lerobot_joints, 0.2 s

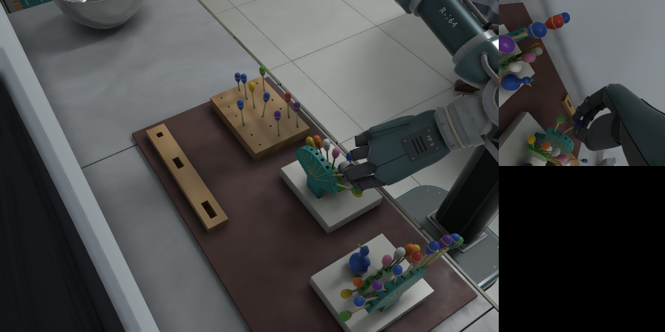R joints 105 5 -104 94 59 -103 72, 554 40 1052, 8 -58 -81, 100 4 7, 2, tips 15 40 124, 24 58 126, 6 55 124, -10 43 56, -22 42 51. Torso joints 701. Base. Camera 905 301 1585, -32 -52 -79, -85 53 0
{"j1.pos": 104.9, "j2.pos": 4.8, "j3.pos": -104.4, "j4.pos": 94.4, "j5.pos": 58.8, "j6.pos": -103.4, "j7.pos": 72.4, "grip.pos": 2, "thumb_x.pos": 14.6, "thumb_y.pos": 40.0, "thumb_z.pos": 123.7, "index_x.pos": 24.0, "index_y.pos": 58.1, "index_z.pos": 126.0, "middle_x.pos": 6.1, "middle_y.pos": 54.9, "middle_z.pos": 124.1, "ring_x.pos": -10.5, "ring_y.pos": 42.8, "ring_z.pos": 56.1, "little_x.pos": -22.0, "little_y.pos": 41.7, "little_z.pos": 50.6, "t1.pos": 701.4, "forward.pos": 0.0, "left.pos": 0.0, "turn_left.pos": 0.0}

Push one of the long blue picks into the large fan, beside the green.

{"j1.pos": 104.6, "j2.pos": 5.7, "j3.pos": -104.4, "j4.pos": 94.9, "j5.pos": 58.8, "j6.pos": -103.2, "j7.pos": 73.0, "grip.pos": 0, "thumb_x.pos": 17.2, "thumb_y.pos": 54.2, "thumb_z.pos": 118.6, "index_x.pos": 21.1, "index_y.pos": 45.3, "index_z.pos": 121.1, "middle_x.pos": 6.1, "middle_y.pos": 51.6, "middle_z.pos": 122.6, "ring_x.pos": -10.7, "ring_y.pos": 43.0, "ring_z.pos": 56.0, "little_x.pos": -21.5, "little_y.pos": 41.7, "little_z.pos": 50.4, "t1.pos": 701.2, "forward.pos": 0.0, "left.pos": 0.0, "turn_left.pos": 0.0}
